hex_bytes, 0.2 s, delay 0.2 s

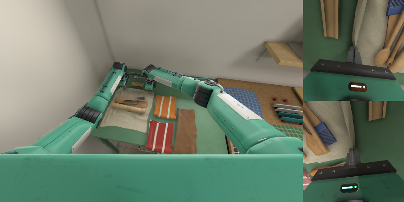R -9 700 571, 1 100 4, 18 -4 98, 2. L -203 701 607, 0 100 4, -18 4 -98, 2. Base. Head 0 55. Camera 1506, 0 82 57, 100 0 0

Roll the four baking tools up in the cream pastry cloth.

8007FE7F4800800800F788077F97E9800800800F77800800800800800
